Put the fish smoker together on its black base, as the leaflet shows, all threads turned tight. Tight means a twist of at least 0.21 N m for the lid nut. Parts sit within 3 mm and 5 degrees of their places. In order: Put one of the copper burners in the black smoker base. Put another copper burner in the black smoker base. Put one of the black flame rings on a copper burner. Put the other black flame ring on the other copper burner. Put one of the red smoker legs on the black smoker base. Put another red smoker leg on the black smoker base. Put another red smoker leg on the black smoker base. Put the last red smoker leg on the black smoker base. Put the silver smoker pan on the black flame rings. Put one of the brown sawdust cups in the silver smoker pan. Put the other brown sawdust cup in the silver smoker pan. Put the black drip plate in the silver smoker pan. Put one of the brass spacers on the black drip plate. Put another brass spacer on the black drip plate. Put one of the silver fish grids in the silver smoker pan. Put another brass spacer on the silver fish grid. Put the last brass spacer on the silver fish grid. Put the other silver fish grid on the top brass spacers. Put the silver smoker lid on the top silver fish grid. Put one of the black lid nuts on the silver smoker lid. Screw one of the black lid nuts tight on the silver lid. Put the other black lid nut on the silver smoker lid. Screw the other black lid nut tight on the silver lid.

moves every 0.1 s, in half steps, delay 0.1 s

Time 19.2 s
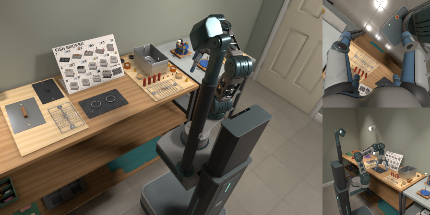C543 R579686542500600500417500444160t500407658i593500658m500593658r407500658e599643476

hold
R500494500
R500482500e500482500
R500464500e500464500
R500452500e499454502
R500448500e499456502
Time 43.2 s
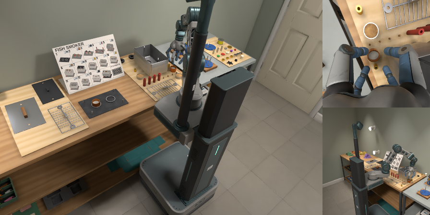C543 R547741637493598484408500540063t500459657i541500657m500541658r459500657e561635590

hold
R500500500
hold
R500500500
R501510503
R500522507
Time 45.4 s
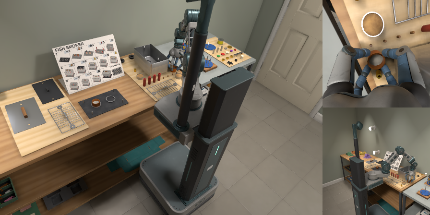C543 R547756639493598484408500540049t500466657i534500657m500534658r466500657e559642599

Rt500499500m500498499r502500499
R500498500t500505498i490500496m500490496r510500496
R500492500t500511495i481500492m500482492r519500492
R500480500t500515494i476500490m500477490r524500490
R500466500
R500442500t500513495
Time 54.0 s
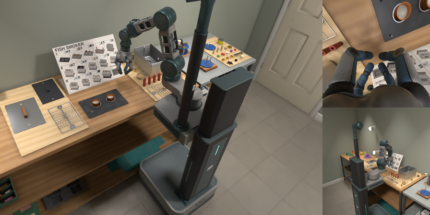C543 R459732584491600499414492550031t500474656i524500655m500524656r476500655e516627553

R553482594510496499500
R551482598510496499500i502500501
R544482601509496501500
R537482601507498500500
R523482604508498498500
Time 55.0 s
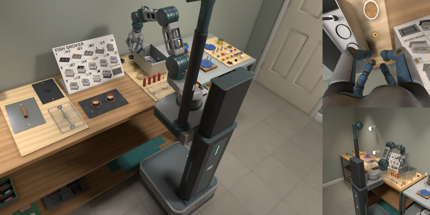C543 R471723638491599514410486542038t500471657i529500657m500528657r472500657e520633575

R431504584510496499500
R427514572512496500500
R430536559510498499500
R435556548509498501500
R451572535
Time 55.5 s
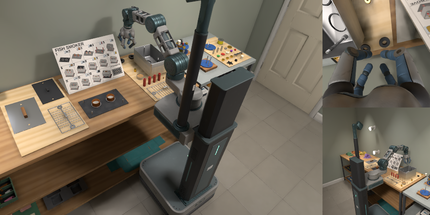C543 R454727658492598520409485538038t500471657i529500657m500528657r472500657e505650588

R466574523504498501500
R482570510
R490562501
R497544498
R500526500
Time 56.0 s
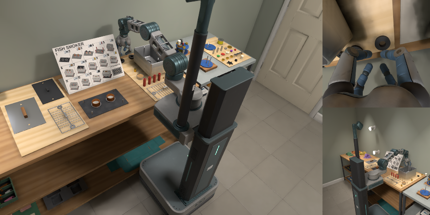C543 R448745662492597522409484537038t500471657i529500658m500528657r472500657e497665593

R500512500
hold
hold
hold
R497514501
R497528501
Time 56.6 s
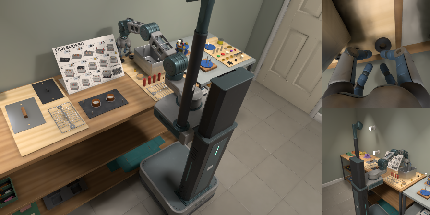C543 R448748662491597522409483537038t500471657i529500658m500528657r472500657e497666593

R498536499
R501534498502502501500
R500526500
R502516501
R505508496
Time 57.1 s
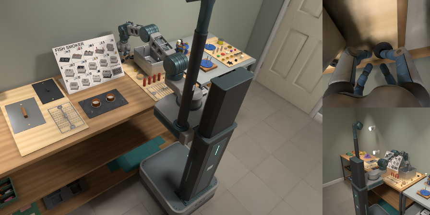C543 R447755662491597523409483538038t500471657i529500658m500528657r472500657e496669594

R509502489
R514500478
R519500472
R521498471
R522498474
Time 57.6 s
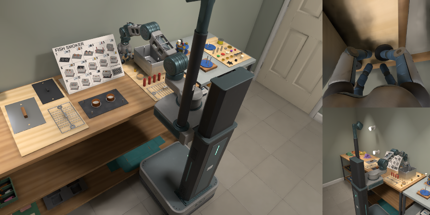C543 R450757658491597523409482537038t500471657i528500657m500528657r472500657e498664592

R515500481
R509498487
R503492495
R501482498
R500474500
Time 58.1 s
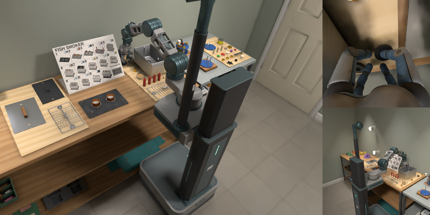C543 R454756654491597523409482537038t500471657i529500657m500528657r472500657e500658590

R500470500
R500476500
R500484500
hold
hold
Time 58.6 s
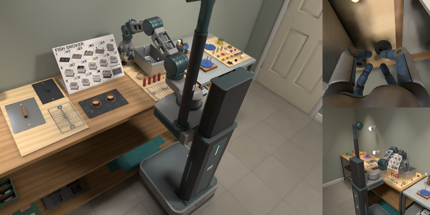C543 R454750654491597523409483538038t500471657i529500657m500528657r472500657e501655589

hold
R502486501t500488500i512500500m500512500r487500500
R502468501t500486500i514500500m500514500r486500500
R500446500
R498432503498498499500
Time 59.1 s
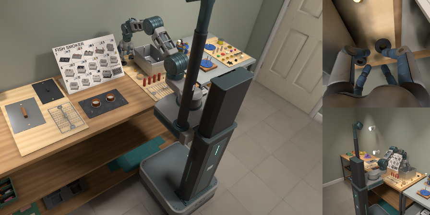C543 R454746654491597523409482538056t500462657i537500658m500537657r463500658e502654588

R491434513496494499500
R482448524492488497500
R479470525487480494500
R482486512486472493500
R494498491484470495500
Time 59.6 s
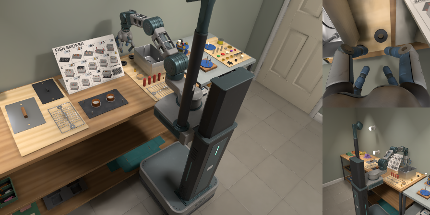C543 R451732657491598517406486530066t500457657i542500658m500542657r458500658e501657591

R503508471483470496500
R504528462485472497500
R501546462487476498500
R500564471491486499500
R501572484
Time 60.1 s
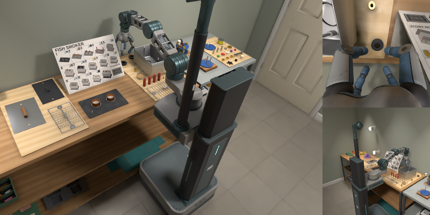C543 R450737650493600502400493506066t500457657i542500658m500542657r458500658e501664595

R502566494
R501554498
R500538500
R500522500
R500510500
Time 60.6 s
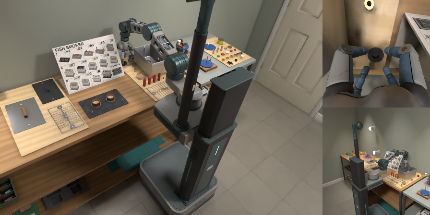C543 R450752648493600500400493504066t500457657i542500658m500542657r458500658e500667596

hold
hold
hold
hold
R500512500
R500522500
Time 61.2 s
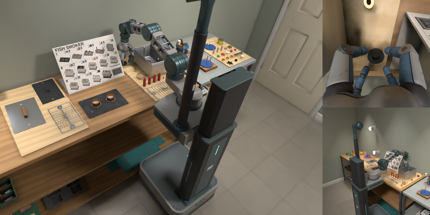C543 R450754648493600500400493504066t500457657i542500658m500542657r458500658e500668596

R500524500
R500518500
R500510500
hold
hold
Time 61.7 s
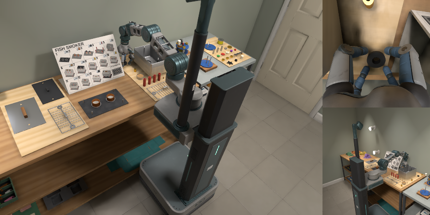C543 R450758648493600500400493504066t500457657i542500658m500542657r458500658e499670597

R500500500t500505500i495500500m500496500r505500500
R500502500
Rt500505500i495500500m500496500r505500500
Rt500505500i495500500m500496500r505500500
Rt500505500i495500500m500496500r505500500
Rt500505500i495500500m500496500r505500500
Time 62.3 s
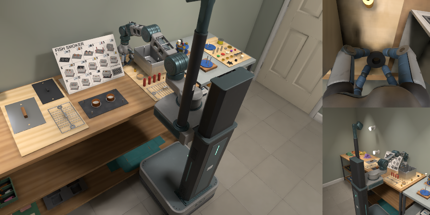C543 R450759648493600500400493504053t500465657i536500658m500537657r464500657e499670597

R500498500t500505500i495500500m500496500r505500500
R500492500t500499500i499500500m500496500r501500500
R500482500t500501500i497500499m500498500r503500499
R500468500t500506498i491500497m500493498r509500497
R500444500t500510496i485500494m500488495r515500494
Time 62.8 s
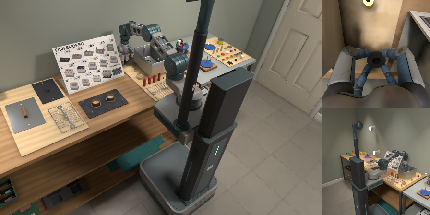C543 R450756648493600500400493504048t500467658i533500658m500534657r467500658e499669596

R500422500t500511496i483500494m500485495r517500494
R500410500i484500494m500486495r516500494
R506412499t500509497
R522418495
R540424490
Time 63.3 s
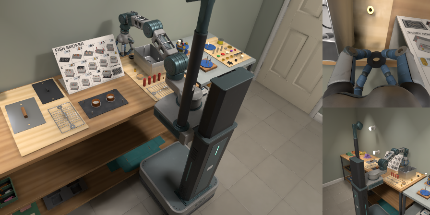C543 R451735648493600501400493504045t500469657i532500657m500533657r468500657e502662594

R559442479502500501500
R567462467
R563482448e561428459
R549496432500502500500e555438452
R529508416502502501500e538446441
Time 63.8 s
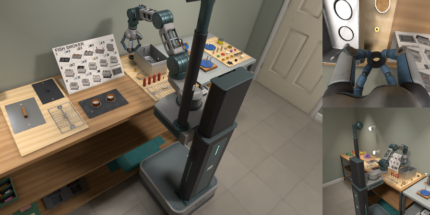C543 R466724639492600502400492505045t500469657i532500657m500533657r468500657e515643586

R505514401502500501500
R484518394
R473518396500500500500
R463518399502500501500
R458518400502500501500
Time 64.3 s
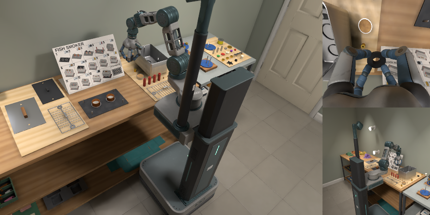C543 R464728613490599504401490505045t500469657i532500657m500533657r468500657e520632571

R455518401502500501500
R455518404502500501500
R455518404501500503500
R454516403501500503500
R454516403502500501500
